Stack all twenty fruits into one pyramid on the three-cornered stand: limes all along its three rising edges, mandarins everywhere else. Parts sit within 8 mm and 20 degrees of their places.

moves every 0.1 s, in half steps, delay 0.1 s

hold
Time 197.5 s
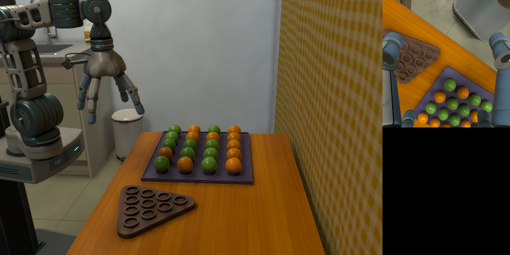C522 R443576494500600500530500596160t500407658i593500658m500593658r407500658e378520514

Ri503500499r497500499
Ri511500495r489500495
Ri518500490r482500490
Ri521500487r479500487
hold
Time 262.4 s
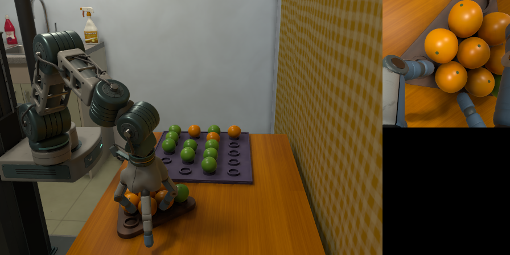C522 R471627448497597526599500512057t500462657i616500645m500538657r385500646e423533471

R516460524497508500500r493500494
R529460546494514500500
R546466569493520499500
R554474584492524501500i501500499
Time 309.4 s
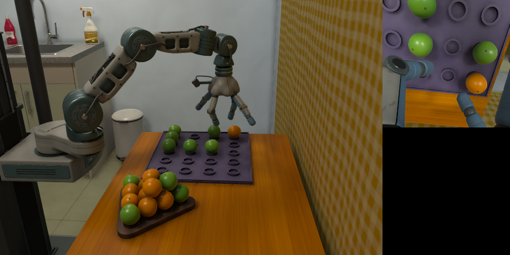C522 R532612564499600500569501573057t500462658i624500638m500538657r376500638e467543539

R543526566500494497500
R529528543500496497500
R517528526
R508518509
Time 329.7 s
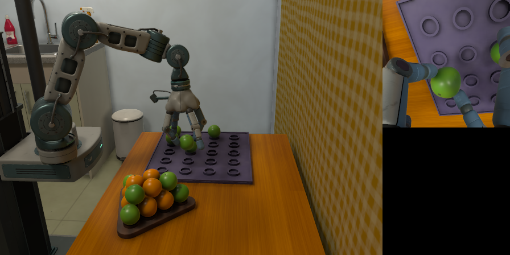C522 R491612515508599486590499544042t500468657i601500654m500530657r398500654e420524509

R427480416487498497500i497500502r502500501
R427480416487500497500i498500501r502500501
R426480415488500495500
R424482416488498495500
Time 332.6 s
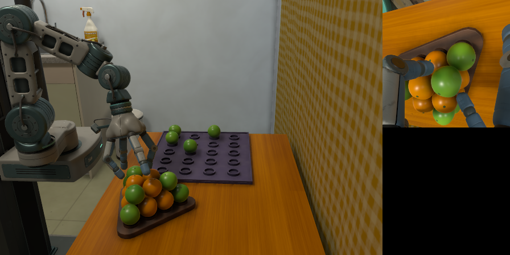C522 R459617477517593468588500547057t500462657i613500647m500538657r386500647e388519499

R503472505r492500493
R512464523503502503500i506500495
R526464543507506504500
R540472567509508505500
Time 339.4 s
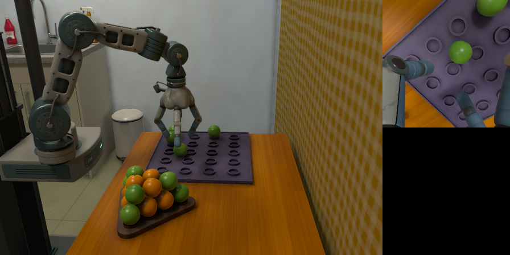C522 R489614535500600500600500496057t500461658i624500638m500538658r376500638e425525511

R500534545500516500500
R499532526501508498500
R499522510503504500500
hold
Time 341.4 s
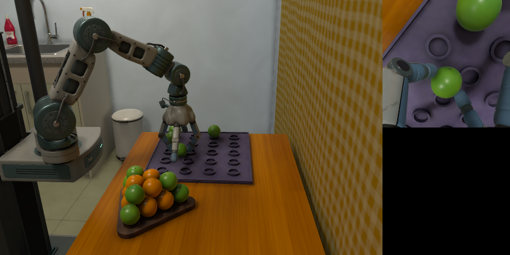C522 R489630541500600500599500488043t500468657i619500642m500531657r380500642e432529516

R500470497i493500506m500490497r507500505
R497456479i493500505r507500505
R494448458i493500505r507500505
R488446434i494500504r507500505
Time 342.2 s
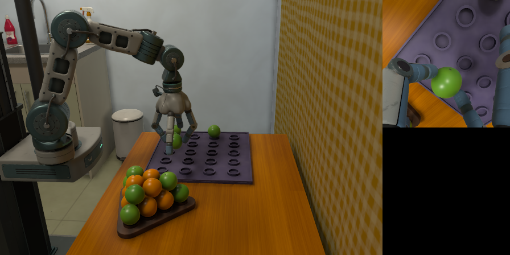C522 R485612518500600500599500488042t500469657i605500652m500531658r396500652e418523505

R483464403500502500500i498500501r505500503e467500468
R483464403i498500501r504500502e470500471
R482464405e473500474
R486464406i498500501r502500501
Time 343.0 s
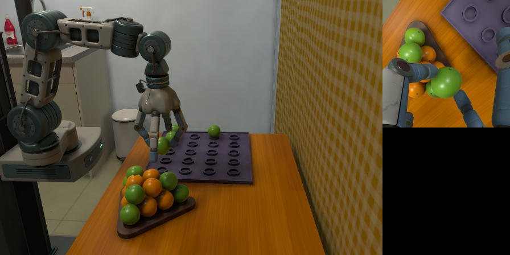C522 R479597478500600501599500486042t500469657i601500654m500530657r403500656e409523493

R489492427i498500501
R493506449
R495516469
R498512487
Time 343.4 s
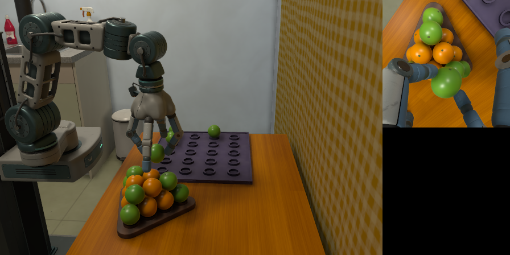C522 R477598466500600501599500486042t500469657i600500655m500530657r403500656e410524490

hold
hold
R500514500
R499528502
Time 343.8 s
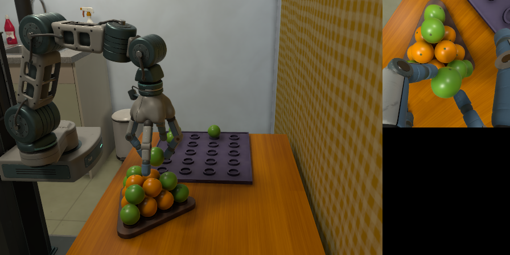C522 R477599465500600500599500486042t500469657i600500655m500530657r403500656e410524490

R499532502
R502528501
R502524501
R500516500t500505499i499500500m500493498
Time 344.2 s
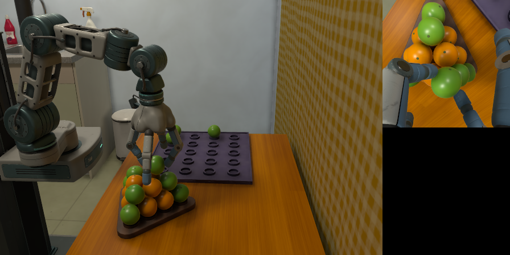C522 R477606465500600500599500486042t500469657i600500655m500530657r403500656e411525489

R500508500t500502499m500498499
Rt500499500i501500500m500501500
Rt500497500i501500500m500503500
Rt500495500m500505500
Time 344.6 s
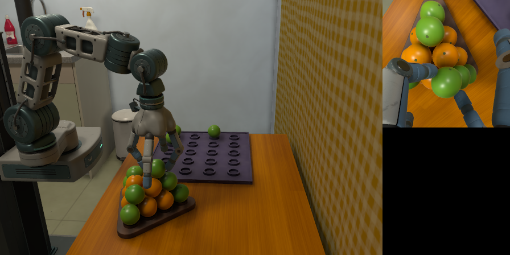C522 R477607465500600500599500486045t500468658i600500655m500532658r403500656e411525489

Rt500493500i511500493m500507500r488500493
Rt500495500i513500492r485500492
Ri514500491m500503500r481500488
R499498502i514500490r484500489
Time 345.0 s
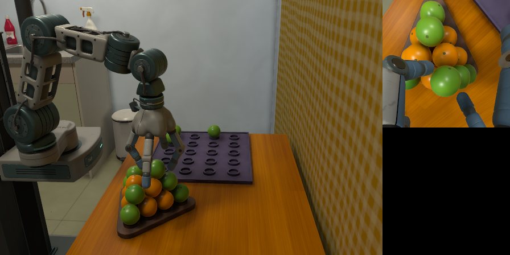C522 R477607465500600500599500486058t500461658i611500648m500539658r389500649e411525489

R499484502i512500491r488500491
R499470507500502500500i509500492r492500493
R502464534500504500500
R503468564500506500500r498500498
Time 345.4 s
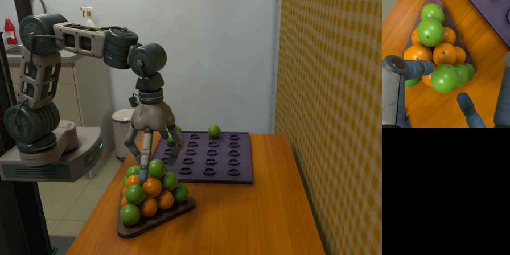C522 R477602468500600500599500485058t500461658i623500639m500539658r377500639e409523491

R505482592500508500500
R505496607500510500500
R505506613500510500500
R506510616500510500500
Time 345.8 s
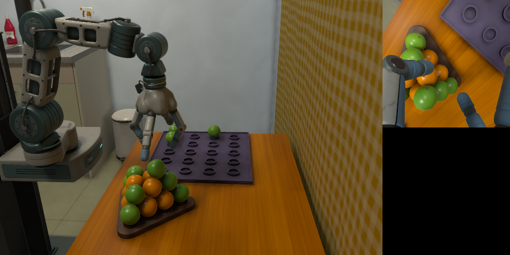C522 R478600490500600499598499478058t500461658i624500639m500539658r376500638e407521497

R506514616502510501500e506502521
R504514615502510501500
R503514613503512500500
R507516614503510500500
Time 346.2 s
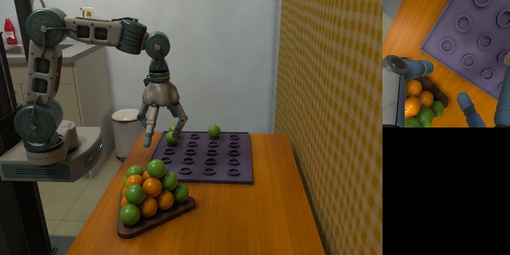C522 R478603514500600499595500470058t500461658i624500639m500539658r376500638e409521503

R507516614502510501500
R506514616500510500500
R506514616501510498500
R505516613501510498500
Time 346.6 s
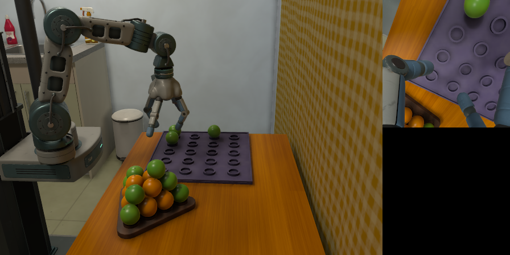C522 R480606539500600499593500463058t500461658i624500639m500539658r376500638e416522510

R505522610503510500500
R506530609502510501500
R505538592500508500500e538522548
R502544571501506498500
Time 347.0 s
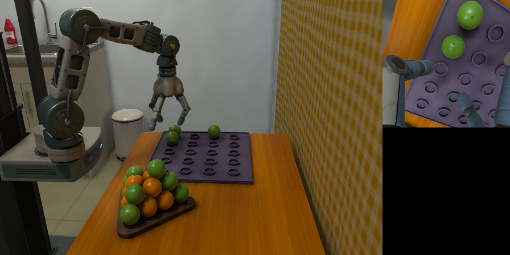C522 R481612561500600499590500456058t500461658i624500639m500539658r376500638e426525521

R499542541503504500500
R501536520
R503520505
R500506500
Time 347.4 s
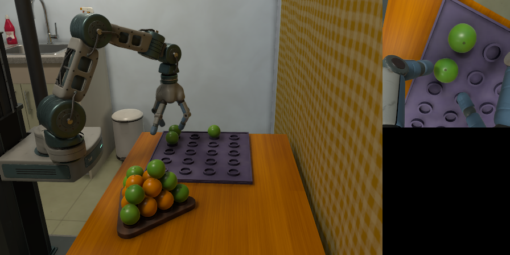C522 R481619567499600500589500454058t500461658i624500639m500539658r376500638e429527525

hold
hold
hold
R500518500
R498536499
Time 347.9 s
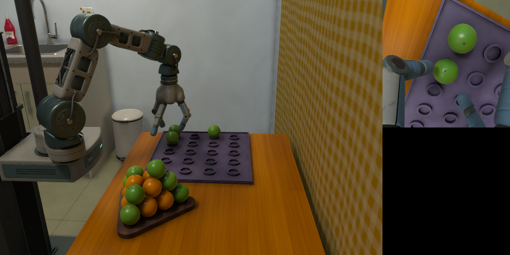C522 R481619567500600500589500454058t500461658i624500639m500539658r376500638e429527525

R498544499
R500538500t500505500m500494500
R500526500
R500516500t500505500m500494500
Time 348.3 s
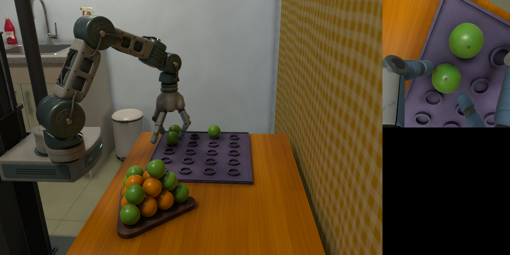C522 R481628567499600500589500455054t500463658i624500639m500536658r376500638e432529527

Rt500505500m500494500
Rt500505500m500494500
Rt500501499m500497499
Rt500504498i499500501m500493497r502500502
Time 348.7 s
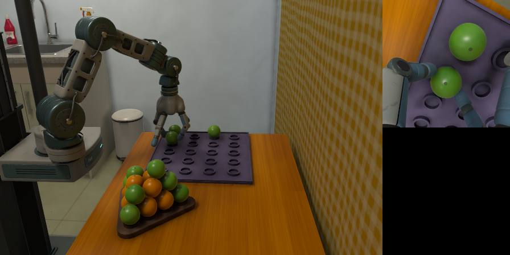C522 R481629567500600500589500455045t500468658i624500639m500532659r376500638e432529527

Rt500506497i495500505m500489495r507500506
R500498500i493500506m500490496
R501484498i493500506r507500505
R500466494t500506498i493500506r507500505
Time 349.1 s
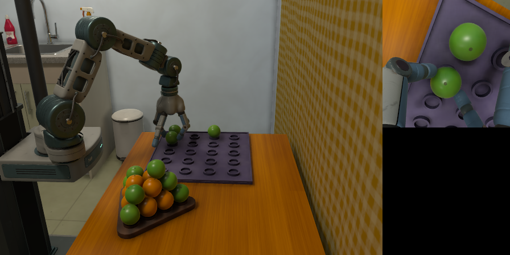C522 R481628567500600500589500455043t500468657i618500644m500530657r383500644e432529526

R497452473i493500505r507500505
R492448448i494500505r507500505
R489450421i495500503r507500505
R486454403i495500504r507500504
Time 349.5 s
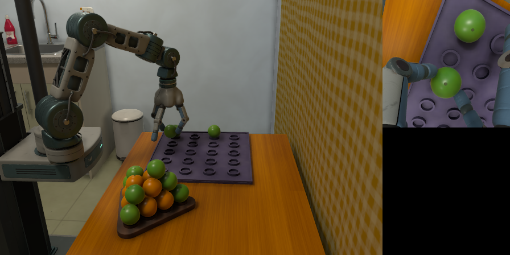C522 R479618557500600500589500455042t500468657i611500649m500530657r391500649e425525519

R487458393r507500504
R486464390i496500503r508500504
R486468390i499500500r507500504
R484468391i502500499r506500503
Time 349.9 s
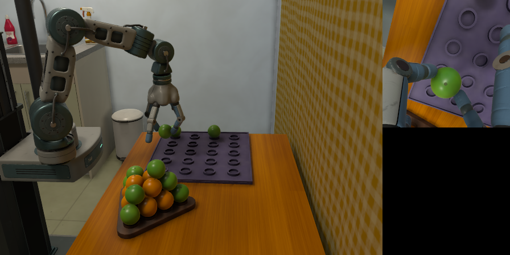C522 R476610534500600501589500455042t500469657i607500652m500530657r399500654e413521508

R484468391
R484468391497498500500
R486468390
R486468390
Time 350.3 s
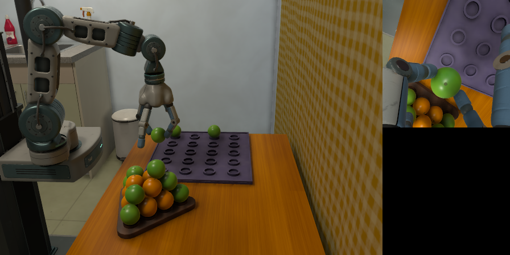C522 R473603510500600500590500456042t500469657i609500651m500530657r402500656e404520501

R486470390
R485470392
R486468390
R486470390e494508476
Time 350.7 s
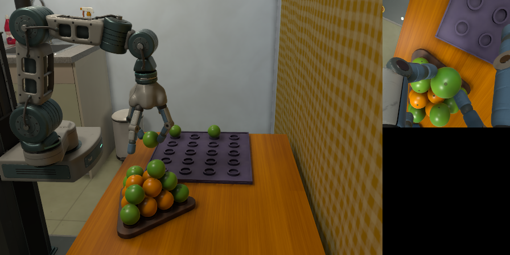C522 R470596487500600500590500456042t500469657i609500650m500530657r402500656e399520497

R486476390
R484482391500500500500
R489498403
R491514421
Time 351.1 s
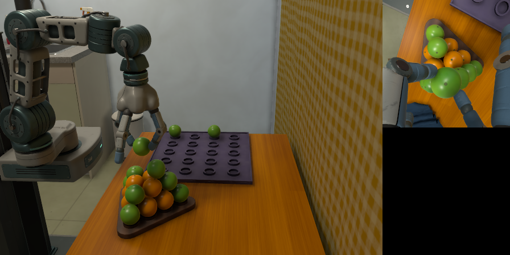C522 R467593464500600501590501456042t500469657i609500650m500530657r402500656e400522491

R493524449
R497528476
R500520494
hold
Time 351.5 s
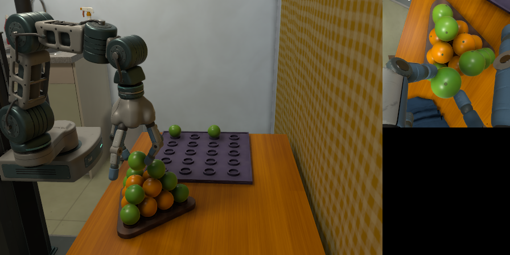C522 R466598457500600501590500456042t500469657i609500650m500530657r402500656e402523488

hold
hold
R500514500
R500528500
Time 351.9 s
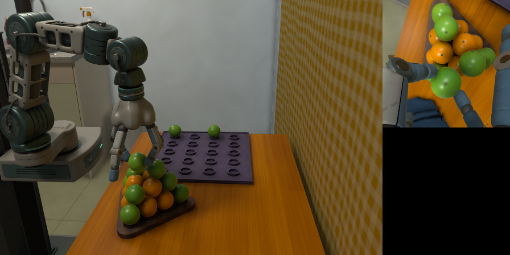C522 R466599457500600500590500456042t500469657i609500650m500530657r402500656e402523489

R500534500
R500530503
R500522500
R500516500t500504499m500493498
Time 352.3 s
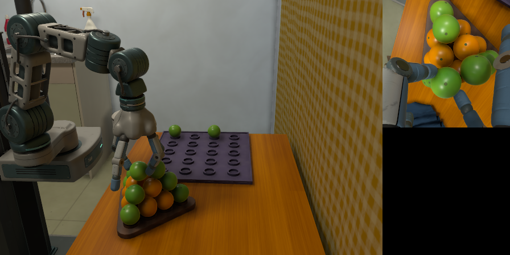C522 R466605458500600500590500456042t500469657i609500650m500530657r402500656e403523488

Rt500501499m500498499
R500502500t500499500m500501500
Rt500497500m500503500
Rt500495500m500505500
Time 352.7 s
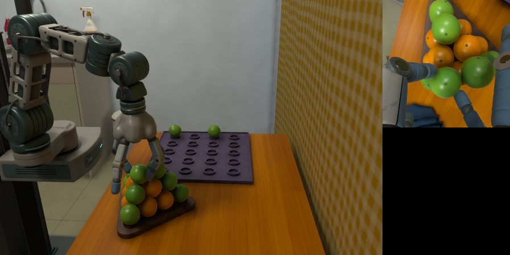C522 R466607458500600500590500456046t500467657i609500650m500532657r402500656e403524488

Rt500494501i507500495m500507500r487500493
Rt500496501i511500492r482500489
Rm500503500r482500489
R500498500i509500492m500501500r484500489
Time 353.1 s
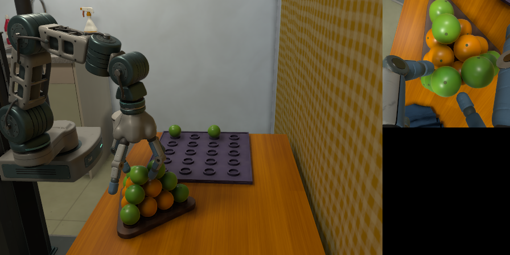C522 R466607458500600500590500456057t500462658i617500644m500538657r388500647e403524488

R500484500r489500492
R502470504i505500496r493500494
R503456521500498500500
R505452544i502500498r498500498
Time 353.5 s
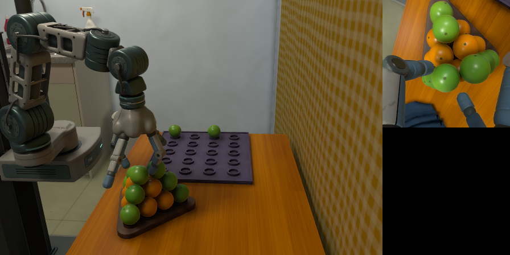C522 R466601459500600500590500456057t500462658i623500639m500538657r377500639e402523489

R511464573500496500500
R513484596500496500500
R515500605500494500500
R513508607
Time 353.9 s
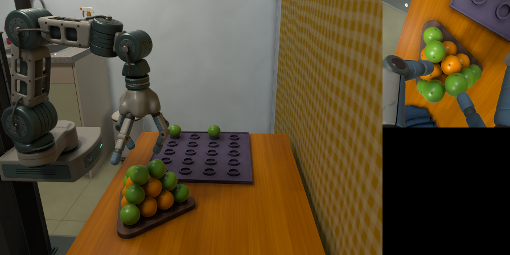C522 R469596477501600499591499459057t500462658i624500638m500538657r376500638e399520495

R515514605502496501500
R515516605502494501500
R515516605
R515518605500496500500
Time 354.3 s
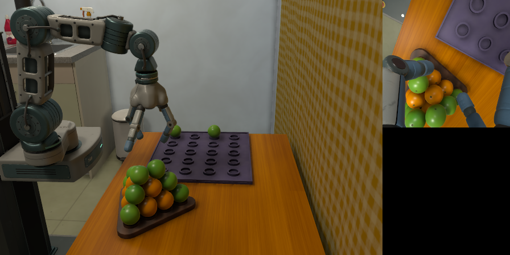C522 R472600500500600499592500461057t500462658i624500638m500538657r376500638e401520499

R515518605500494500500
R515516605503494500500
R512516605503494500500
R513516604
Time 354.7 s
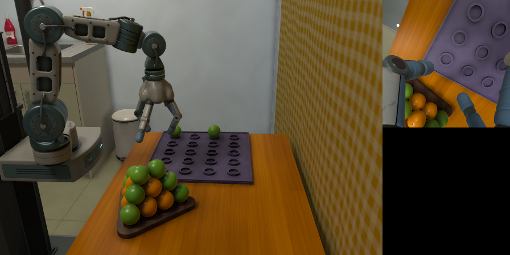C522 R475603522500600499594500465057t500462658i624500638m500538657r376500638e408520504

R515518605500496500500
R515518605500494500500e544514538
R515516605503494500500e543518539
R513516604503496500500
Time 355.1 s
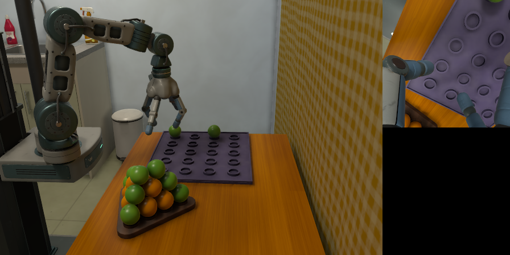C522 R478607545500600499595500468057t500462658i624500638m500538657r376500638e417522512

R513516604501496498500
R516520607501494498500
R515522605501494498500
R513524601
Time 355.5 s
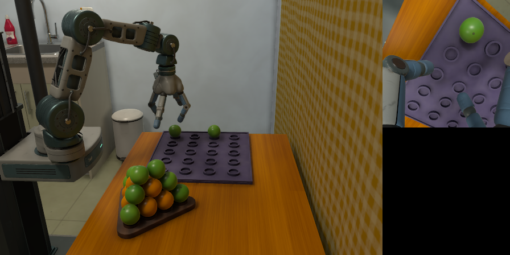C522 R481611567500600499596500472057t500462658i624500638m500538657r376500638e427525523

R511528589502496501500
R509530572
R508530546501498498500
R505528525501498498500
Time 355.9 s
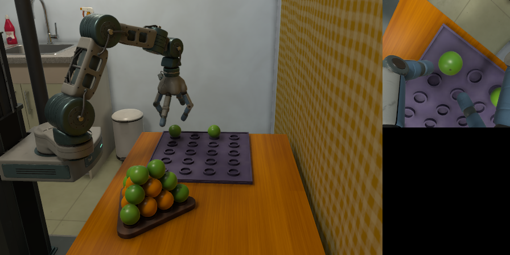C522 R483617583500600499596500473057t500462658i624500638m500538657r376500638e435529534

R501516508
hold
R500500500
hold
hold
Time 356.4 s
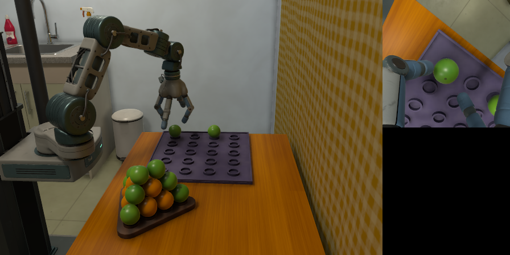C522 R483619584500600500597500474057t500462658i624500638m500538657r376500638e436530535

R500518500
R500536500
R498544499
R498538499t500506500m500495500e503518505
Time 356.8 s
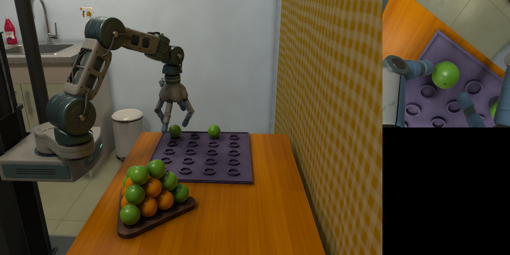C522 R483626584500600500597500474057t500462658i624500638m500538657r376500638e437531536

R500526500e502516504
R501514498t500506500m500495500e503508503
R500506500t500506500m500495500
Rt500501500m500495500
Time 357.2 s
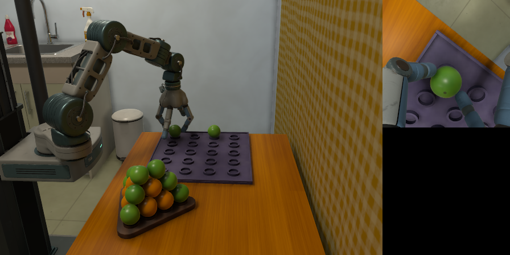C522 R483629584500600500597500474046t500467658i624500638m500533657r376500638e438533537

Rt500502499m500499500
Rt500504498i499500501m500495498r501500500
Rt500508497i496500504m500491496r504500504
R500498500i493500506m500490496r507500506
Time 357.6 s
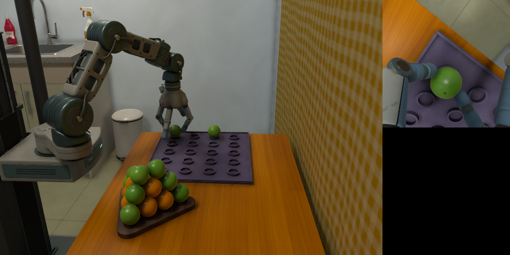C522 R483629584500600500597500474044t500469657i623500639m500532657r377500639e437533537

R500484500i493500506
R500468497i493500506r507500505
R499450483500496500500i493500505r507500505
R496440465500492500500i493500505r507500505
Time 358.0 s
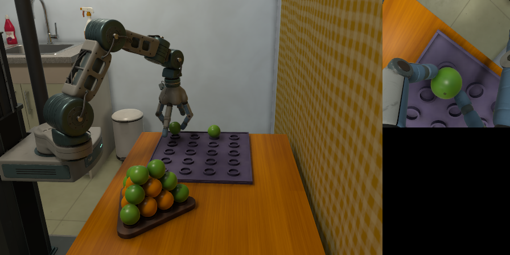C522 R483623583500600500597500475043t500470657i615500646m500531657r386500646e436531535

R490442438500488500500i494500504r507500505
R485450416500484500500i493500505r507500505
R484458402500480500500i493500504r507500504
R483466398499480502500i495500503r506500504
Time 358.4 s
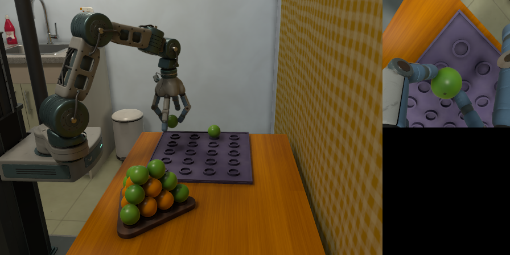C522 R480612566501600501599499486042t500470657i607500652m500531657r393500651e427525522

R483474398499480502500i499500500
R484478396499478502500i498500501r504500502
R482478395499478502500i497500501r501500500
R482478395497480500500i496500502
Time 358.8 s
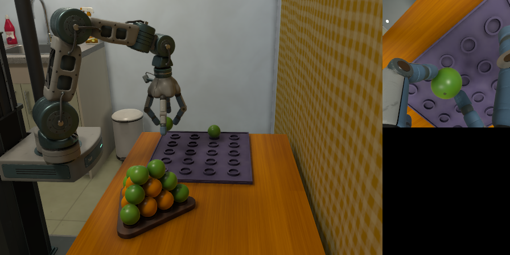C522 R477607544500600500600500502042t500470657i604500653m500531657r398500654e416522511

R482478395498480499500i496500502r502500501
R484478396500480500500i496500502r504500502
R484478396499480502500
R484478396499478502500
